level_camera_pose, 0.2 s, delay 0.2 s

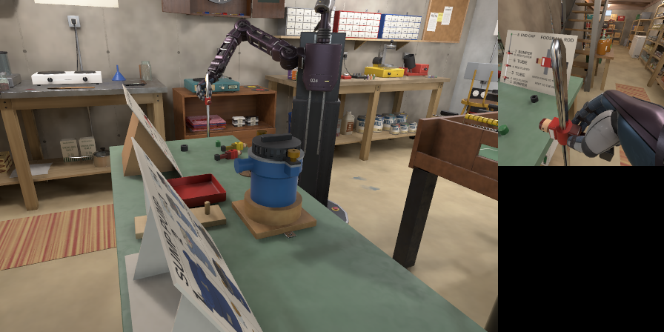R -203 277 1572, 22 80 -55, -94 2 -35, 12, tips 13 24 105, 21 48 105, 6 49 106, -8 36 47, -18 35 43. Base. Camera 1245, 1 37 93, 100 -3 0
R449569643522580445406502465012t500500500i500500500m500500500r500500500l500500500 B500500500

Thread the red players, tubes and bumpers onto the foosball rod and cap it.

R449595643522580445406502466000t503523492i497488495m499489495r500499501
